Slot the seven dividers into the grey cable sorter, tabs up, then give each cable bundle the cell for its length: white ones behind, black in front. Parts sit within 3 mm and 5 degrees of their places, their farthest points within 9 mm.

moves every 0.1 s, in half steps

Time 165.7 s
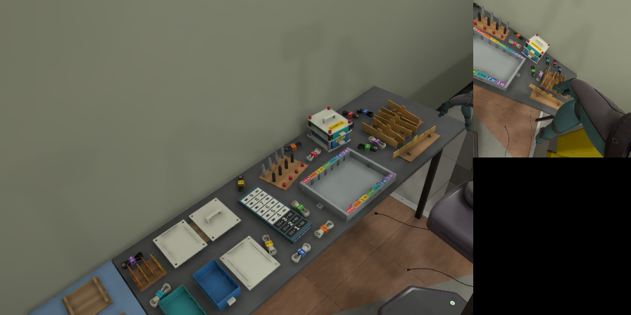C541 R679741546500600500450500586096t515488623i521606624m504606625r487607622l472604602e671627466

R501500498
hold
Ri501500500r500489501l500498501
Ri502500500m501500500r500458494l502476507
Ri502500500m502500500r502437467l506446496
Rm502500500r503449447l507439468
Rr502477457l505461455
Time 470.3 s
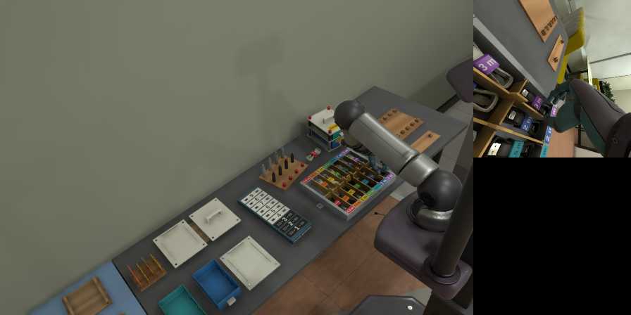C541 R621807554525590464583499555032t514524624i522569625m506572625r490543556l478542551e567690504

Rt501469500i500537499m500524501r500498506l500499504
Rt501476500i500538495m500526500r500499504l501498504
Rt501484498i500518497m500520499l500499504
R501490498t500511500i501486501m500490499r500500505l501499505
R501472498503500504500t500513500i501483503m500489499
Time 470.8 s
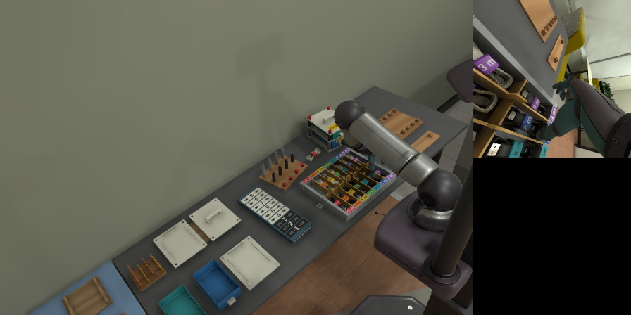C541 R621807554525590464583499555093t515494624i523605625m506600626r490540563l478539558e567690504

R496454500506494505500t500514501i501488501m500489500
R485444508506484505500t500511500i500490500m500488500
R470448516506472505500t500512500i500488500m500488500
R457462524505462504500t500511500i500489500m500488500
R450478529505454504500t500509500i500489500m500495500
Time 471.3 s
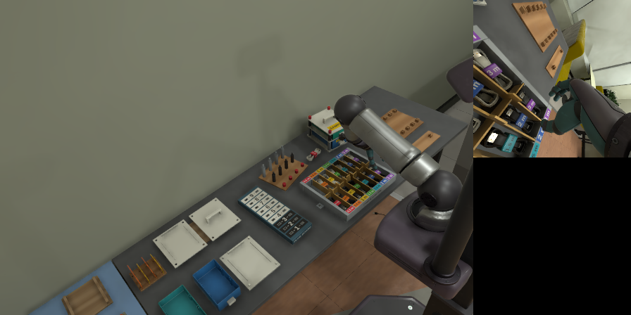C541 R618798557526592470576500565049t515516625i524582626m506578625r490540566l479539560e565681499

R448488530505452504500t500502500i500490500m500495500
R447494532506450505500t500502500i500495500m500496500
R447496532505450507500m500498500
R447496532505450507500t500511498i500495499m500495498r500500499l500500498
R444496533505450509500t500503499i500497499m500498499r499500500l500500499
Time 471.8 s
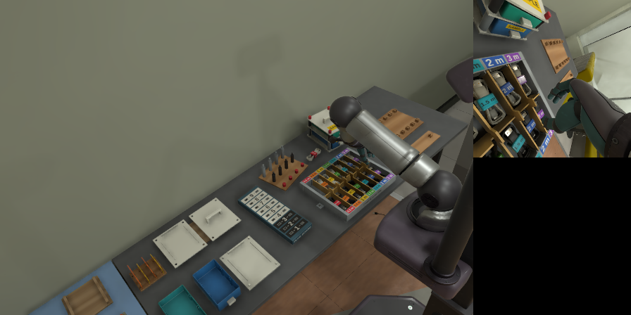C541 R607797564530594483551500586036t515522624i524573625m506572625r490540566l479539560e561679494

R445498531503452508500t501511498i499493499m500494499r500500498l500501498
R445498531503452508500t500496501i500501501m500502501r500500501l500500501
R444500533503452508500i500502501
R444500533503450508500
R444500533502450510500
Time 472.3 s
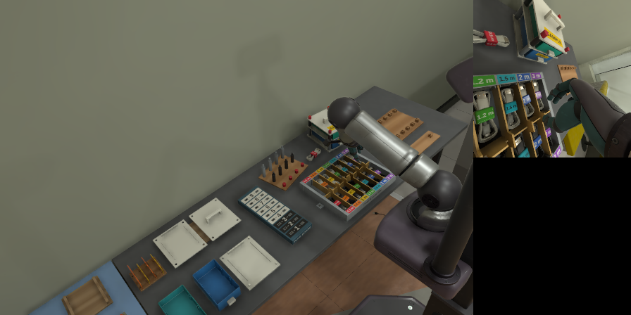C541 R596796571529595494520500598034t515522624i523572626m506572625r490540566l479539560e559679492

R443500535502450510500
R441500534501452512500
R439500535499452511500
R439500535499452511500
R438498536498452513500e557488539
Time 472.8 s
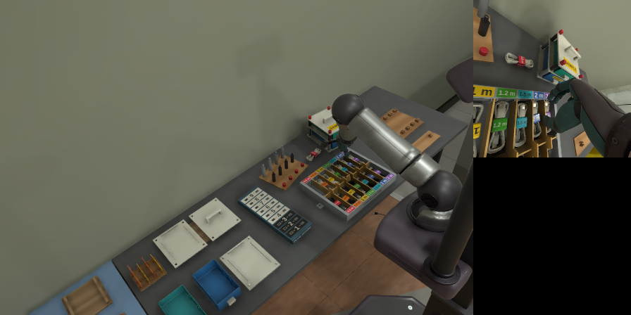C541 R584797578523597503486500599035t515522625i523572626m506572625r490540566l479539560e564677496

R435500537498452513500
R431500537496452513500
R437500534496456513500
R448496528497464512500
R461496521496472509500
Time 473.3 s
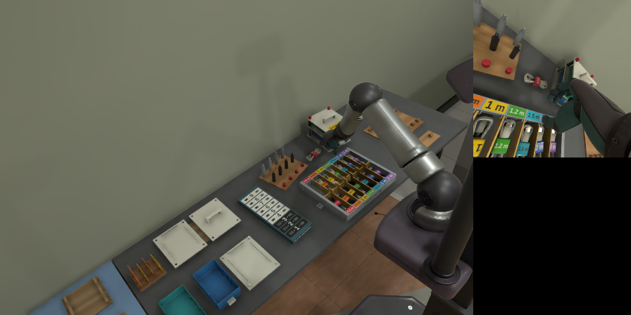C541 R571798585514599506457501590035t515522625i523572626m506572625r490540566l479539560e580675506

R465498516496478507500
R468502516497480505500e647522554
R466496519499480506500e667546555
R457494524498476508500e678576551
R450490529497474512500
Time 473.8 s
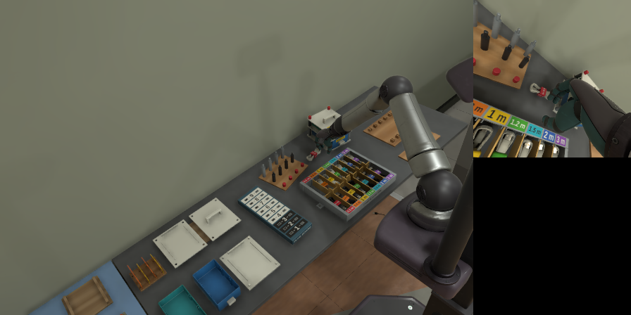C541 R563799588510599505444501583035t515522625i523572626m506572625r490540566l479539560e609680516

R440492531494470513500
R430500535491468514500
R431512531489468513500
R447524521492476512500
R470528512496484507500
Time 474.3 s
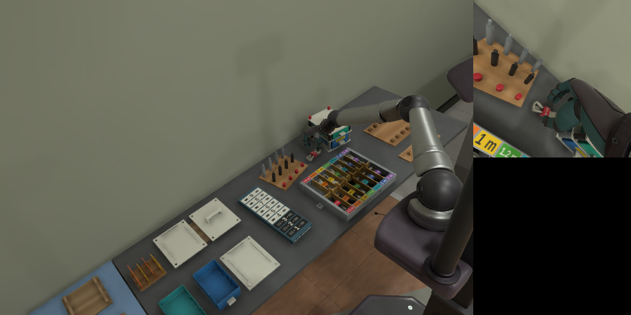C541 R550800594502600500429501570035t515522625i523572626m506572625r490540566l479539560e626706522

R485520504498492504500
R494510499
hold
hold
hold
hold
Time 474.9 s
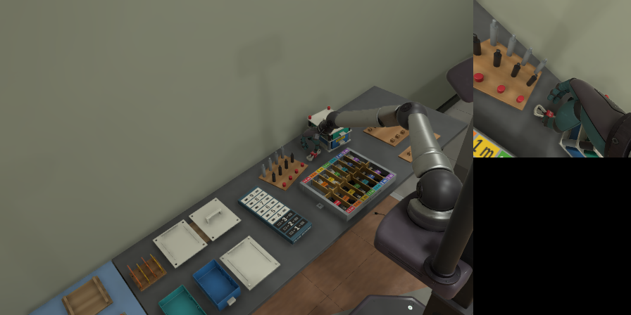C541 R549803595500600500426501568035t515522625i523572626m506572625r490540566l479539560e626711522

hold
hold
R499496497
hold
hold
R499498497
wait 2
R501512498
R501526498502500501500
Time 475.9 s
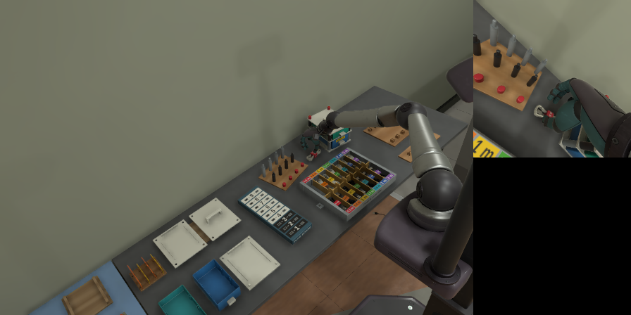C541 R548804595500600500426501568035t515522625i523572626m506572625r490540566l479539560e626711522

R499542497
R499550497
R499550497
R501546498
R501538498
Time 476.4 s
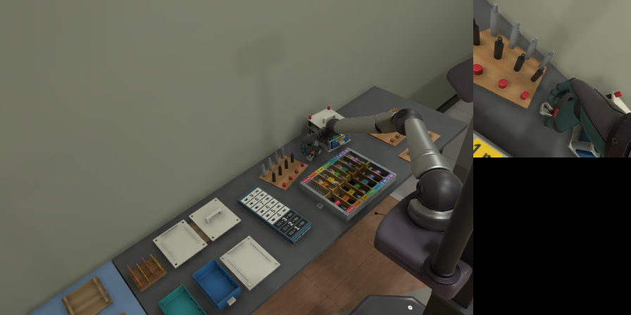C541 R548813595500600500426500568035t515522625i523572626m506572625r490540566l479539560e624718522

R501530498
R501520498
hold
hold
hold
hold
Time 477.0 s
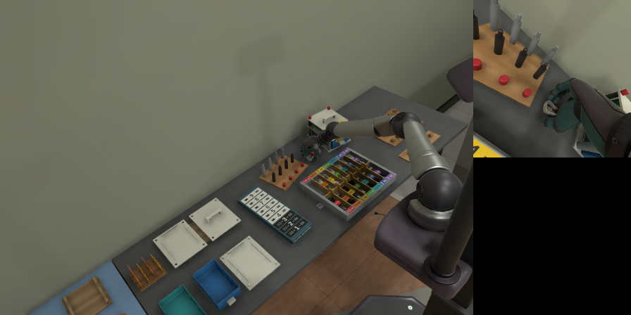C541 R548816595500600500426500568035t515522625i523572626m506572625r490540566l479539560e623721522

Rt500511500i500489500m500489500
Rt500507499i500496499m500498499r500500499l500500499
Rt500505500i500495500m500497500r499500500l501500500
Rt500505499i500496499m500497499
Rt501513497i499490498m500492498r500500498l500501498
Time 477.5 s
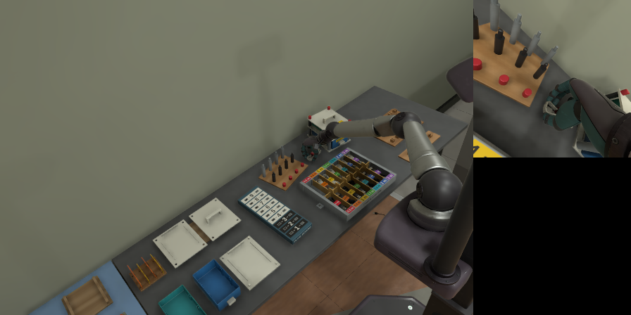C541 R548817595500600500426500568025t515527625i524566626m506567625r489540566l479539560e623721522

Rt502522493i498487496m500489496r500500497l500500497
R501490498t502524492i498487496m500489496l501500497
R501474498r500500497l501501497
R501448498r500500497l501501498
R499420497l500500498
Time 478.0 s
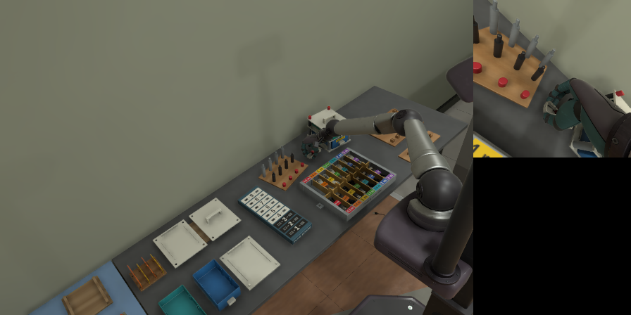C541 R548812595500600500426500568022t515528624i524565625m506566625r490540561l479540555e623718522

R495396496r500501497l500500498e518430500
R491380496
R487386496r500501497l500501498
R483410494
R485440495
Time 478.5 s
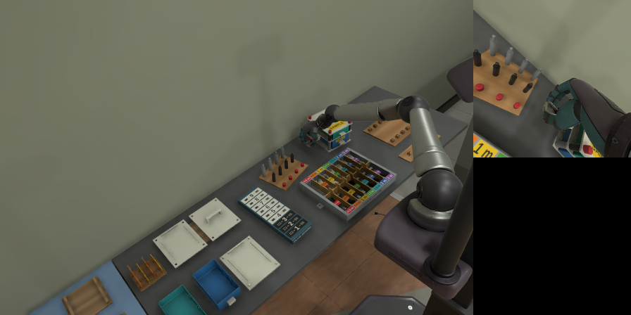C541 R546792595500600500426500568022t515528624i524565625m506566625r490541558l478541552e626704522

R489468495r500501498l500501498
hold
hold
hold
hold
B501500500
